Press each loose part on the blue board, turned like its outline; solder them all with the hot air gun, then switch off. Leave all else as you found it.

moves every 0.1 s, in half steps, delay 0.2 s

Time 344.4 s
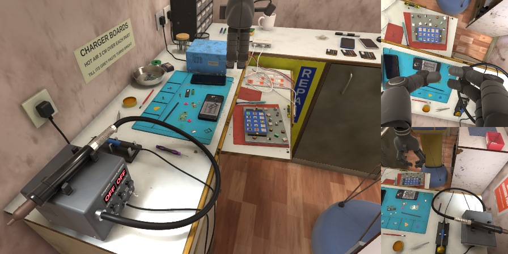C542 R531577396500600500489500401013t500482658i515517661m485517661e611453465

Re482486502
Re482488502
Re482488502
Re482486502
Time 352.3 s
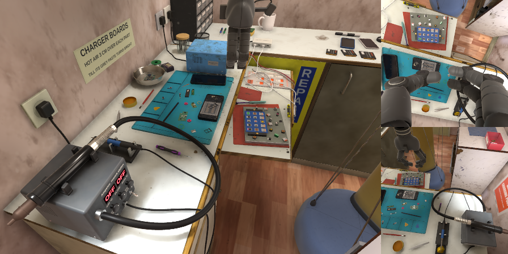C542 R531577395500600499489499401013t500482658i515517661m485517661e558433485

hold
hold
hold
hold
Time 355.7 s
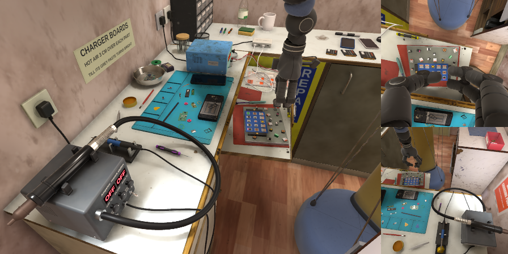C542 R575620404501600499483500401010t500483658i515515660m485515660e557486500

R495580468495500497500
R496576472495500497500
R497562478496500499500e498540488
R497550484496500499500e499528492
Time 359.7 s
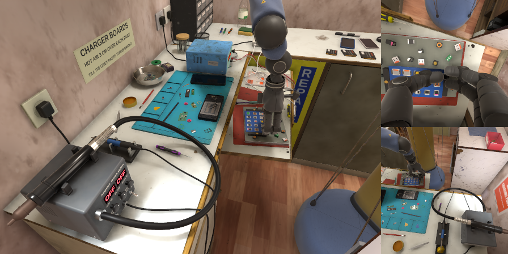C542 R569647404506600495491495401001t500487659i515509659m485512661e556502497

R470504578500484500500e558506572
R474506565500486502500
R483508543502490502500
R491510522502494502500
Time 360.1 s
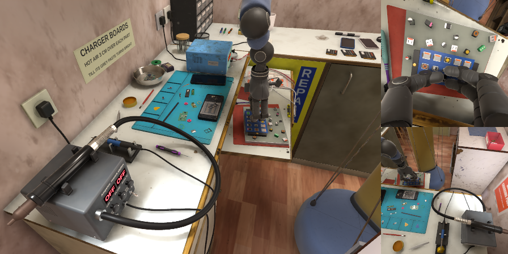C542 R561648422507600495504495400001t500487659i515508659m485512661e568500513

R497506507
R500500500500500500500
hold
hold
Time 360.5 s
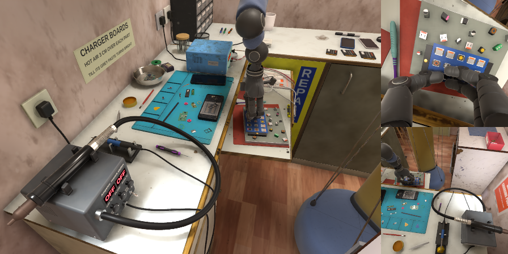C542 R559650427506600496508495400001t500487659i515508659m485512661e571500517

hold
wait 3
R500500500500502500500m500496498
R500502500500506500500t500504498i500498499m500494497
R500502500
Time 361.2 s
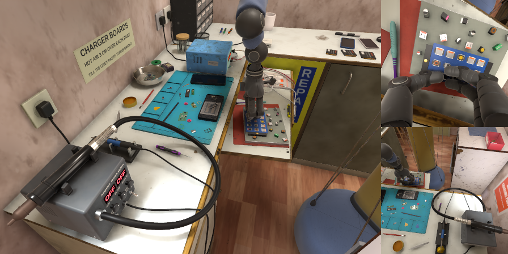C542 R559650427506600496507495400001t500487659i515508659m485512661e571500517

R500504498
R502504498
R502504500
hold
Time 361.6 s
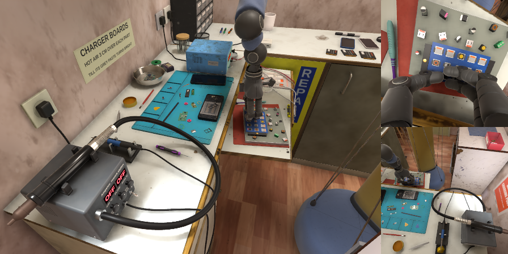C542 R559651427507600495505495400000t500487659i515507659m485512661e571501517

R502502500500502500500
hold
hold
R502500500t500502499m500497499
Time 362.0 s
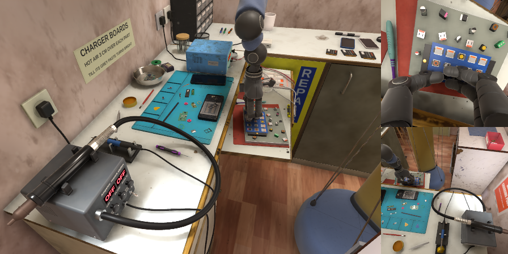C542 R559652427506600495504495400000t500487658i515507659m485512661e571501517

R502498500t500500501m500499500
R502496500t500498500i500502500m500501500
R502492498t500497500i500503500m500503500
R504482497t500495500i500505500m500505500
R509472494i500507501
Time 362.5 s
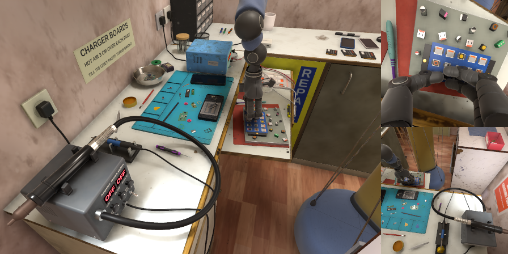C542 R559651427506600495504495400000t500487659i515507659m485512661e571501517

R531472479500502502500t500498500i500506501
R554480459500506502500i500505501m500501499e490504489
R570488446498508500500e482508479
R577492439498510500500
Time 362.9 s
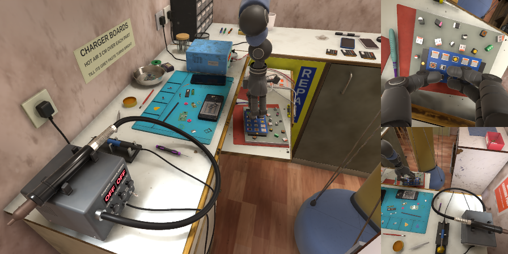C542 R563647424506600495503495400011t500482659i515514659m485517661e572500518

R581498436498510500500
R577504439498508500500
R567508449498506500500
R551512462500506500500e479524467
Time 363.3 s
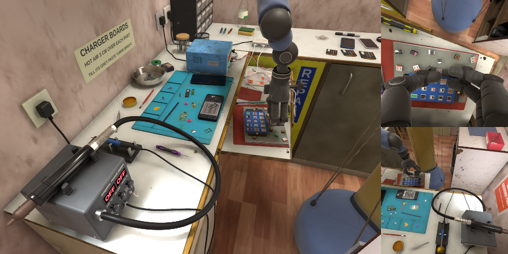C542 R579646410505600494495494400012t500482659i515516660m485517660e566504511

R529518479
R511522492
R504514497
R502502500
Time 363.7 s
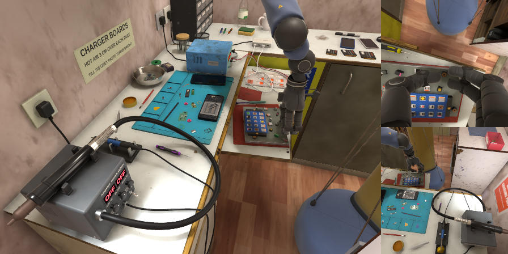C542 R588650404504600494492494401012t500482659i515516660m485517660e561510502

hold
hold
R502498498
hold
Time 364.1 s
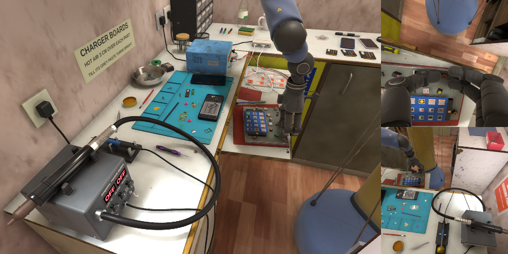C542 R588651404504600493492494401012t500482659i515516660m485517660e561511502

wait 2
R502500500
R502504498
R502506498
R502506498
hold
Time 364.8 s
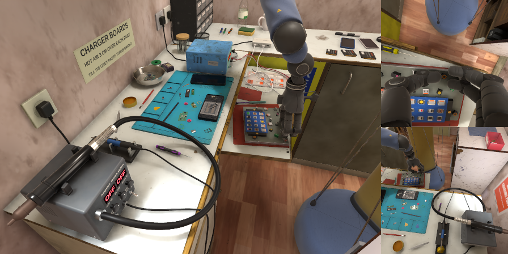C542 R588652404504600493492494401012t500482659i515516660m485517660e561512502

R504500499
hold
hold
Rt500505500i500496500m500496500
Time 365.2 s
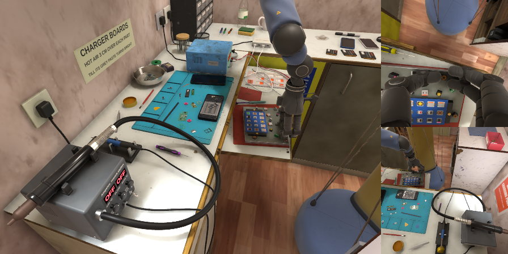C542 R588653403504600493492494401012t500482659i515516660m485517660e561512501

Rt500506500i500495500m500495500
hold
Rt500504500i500495500m500495500
Rt500499499i500495500m500500499
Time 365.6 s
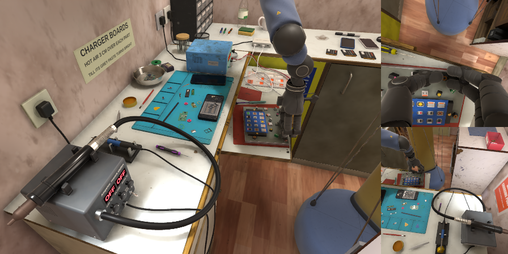C542 R588653404504600493492494401005t500486659i515513660m485514660e561512501

Ri500495500m500500499
Rt500502498i500500499m500497498
Rt500504498i500501499m500496499
Ri500501499
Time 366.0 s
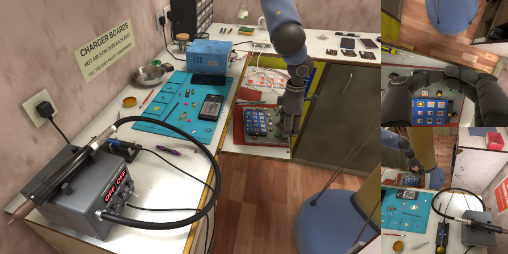C542 R588653404504600493492494401003t500486658i515508660m485514660e561512501

hold
Rm500496498
hold
hold
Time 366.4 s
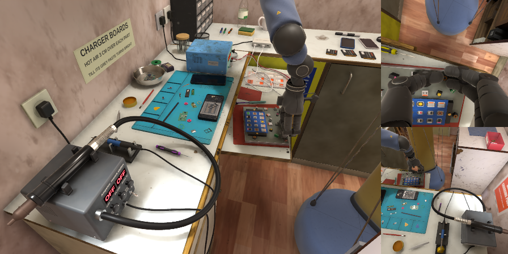C542 R588653404504600493492494401002t500487658i515509659m485514661e561512501

hold
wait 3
R502488498
R500476500
R492472513500498500500
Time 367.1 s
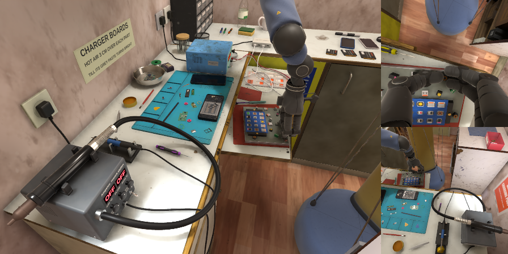C542 R588653404504600493492494401002t500486658i515509659m485514661e561512501

R480474527500494500500
R465480548500490500500e535466555
R454488564500488500500e545464564
R445494574500486500500e549464567
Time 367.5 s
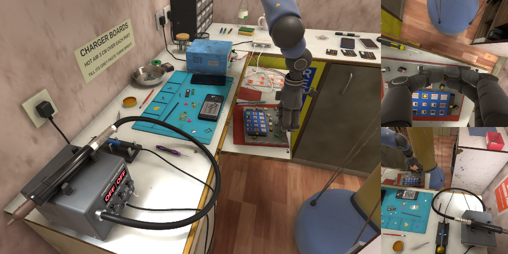C542 R586648407504600493494493400002t500487658i515509659m485514661e564508506

R443498576500484500500e548470557
R448502569500486500500
R457506558502488500500
R472510539
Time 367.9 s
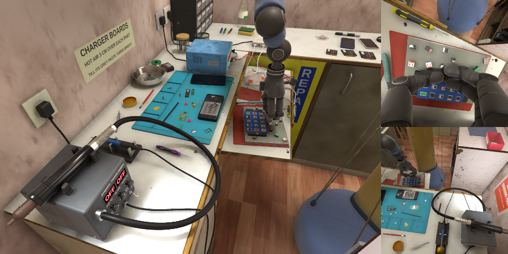C542 R574647422506600493505493400002t500487658i515509659m485514661e573501519

R485510519500496502500
R495506507
R500500502
hold
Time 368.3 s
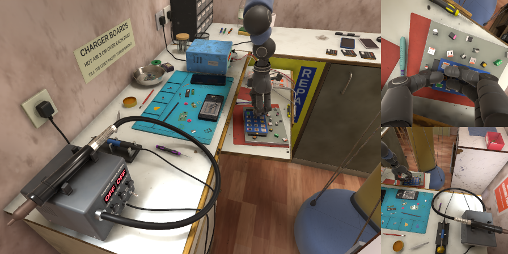C542 R567649432506600494511493401002t500487658i515509659m485514661e578500524

hold
hold
R502498500
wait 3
R502498500500502500500t500504498i500499499m500494496
R502498500500506500500
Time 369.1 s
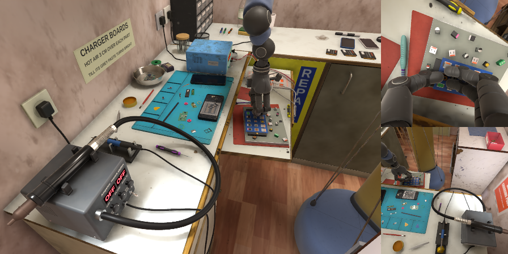C542 R566650432506600494511493401002t500487658i515509659m485514661e578500524

R504498499500508500500
R504498501500506500500m500494497
R502500500500504500500
R502502500t500505498
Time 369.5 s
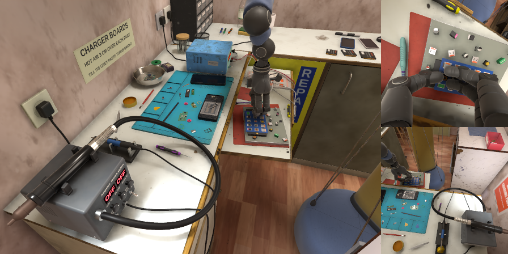C542 R567650432506600493507493401002t500486659i515508658m485514660e579500525

R502504498
R502504500
hold
hold
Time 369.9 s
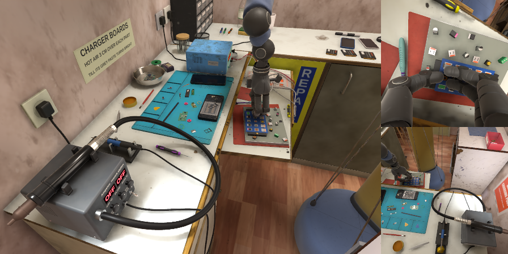C542 R566651432506600493506493400002t500487659i515508658m485514660e579500525

hold
Rt500502499m500496498
R504498499t500499500m500499500
R504496497t500498500i500502500m500501500
R504492497t500497500i500503500m500503500
R504480497500498500500t500496500i500505500
R506472497502492500500i500505501m500501500
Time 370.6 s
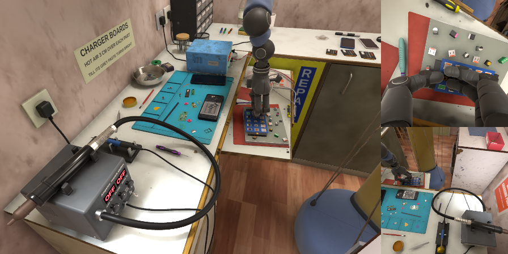C542 R567651432506600493506493400003t500486659i515509658m485515660e579500525

R513476492502472500500i500505502m500499500e491490491
R522486486502450500500e479490481
R526490484504436499500
R530492483504430501500
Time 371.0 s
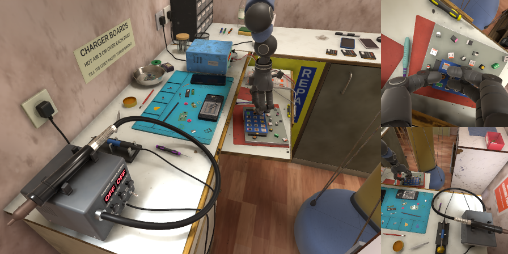C542 R568647432507600495521494402010t500483659i515514659m485517660e578499524

R533494481504426501500
R534494482504426501500e466498463
R534496482504426501500
R531496481504426501500
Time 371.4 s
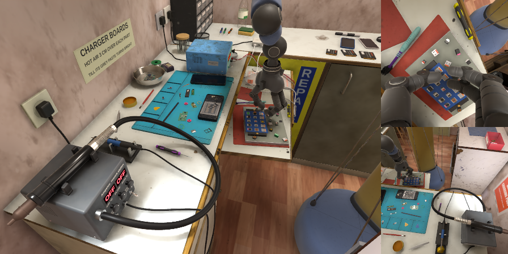C542 R574646428507600500563496422010t500483659i515515660m485516660e572499518

R533500480504428501500
R533500480503428504500
R534502482503428504500e496534488
R534504482503430504500e511552502
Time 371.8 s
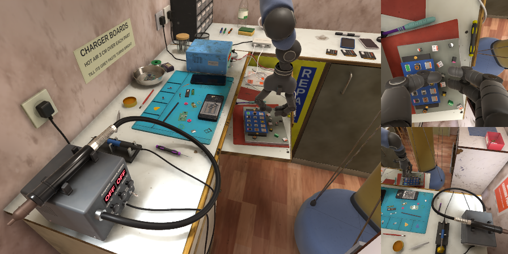C542 R581646424503600507597499475010t500483659i515515660m485516660e565500509

R528508487501440504500e515544504
R521510491501454504500
R511516492500474502500
R505520495
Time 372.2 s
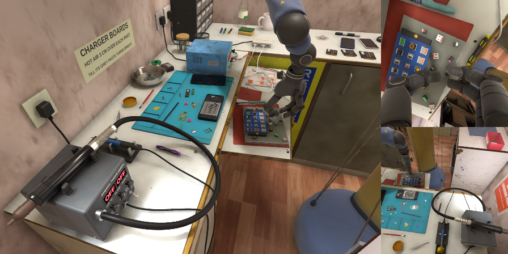C542 R587648421496600508597502524010t500483659i515515660m485516660e564508507

R504514497
R504504499
hold
hold
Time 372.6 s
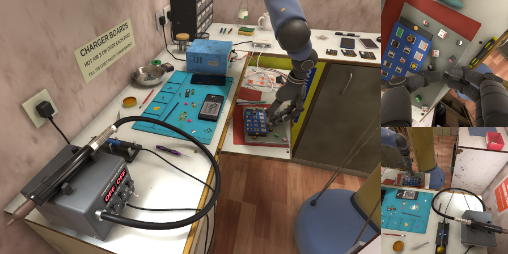C542 R588651421496600508595502531010t500483659i515515660m485516660e564511505

hold
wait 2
R502502500
R504506499500498500500
R504508499
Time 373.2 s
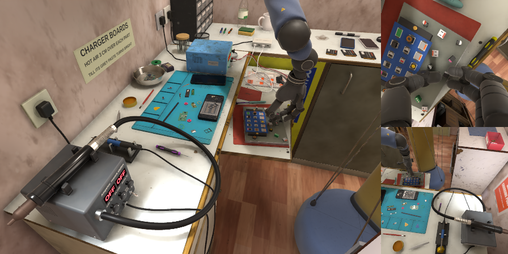C542 R588651421496600507595502530010t500483659i515515660m485516660e564511505

R502506500
hold
hold
hold
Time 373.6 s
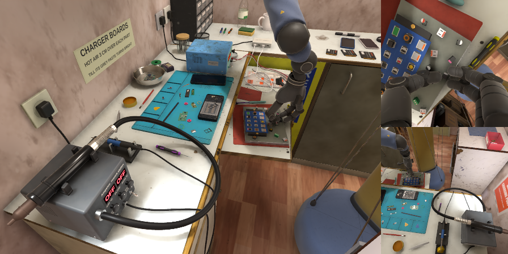C542 R588653421496600507595502531010t500483659i515515660m485516660e564512505

hold
Rt500505500i500496500m500495500
Rt500506500i500495500
Ri500495500m500495500
Rt500504500i500495500m500494500
Rt500500499i500501500m500499499
